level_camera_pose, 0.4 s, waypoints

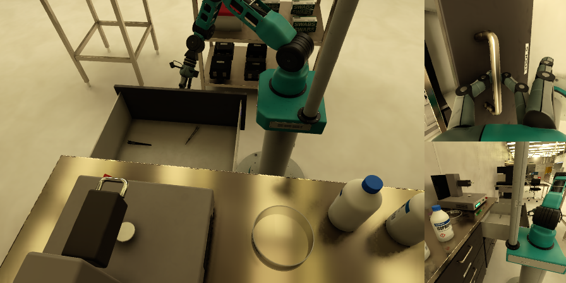R -195 925 982, -36 70 -62, 10 69 72, 0, tips 0 -6 120, 19 72 119, 0 1 121, -19 72 119. Camera 1103, -4 80 59, 100 5 0
R451731495464570438510569572000t500500500i500500500m500500500r500500500

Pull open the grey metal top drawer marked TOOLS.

R451731496464570438510568572013t500489502i500510493m500513502r500510493
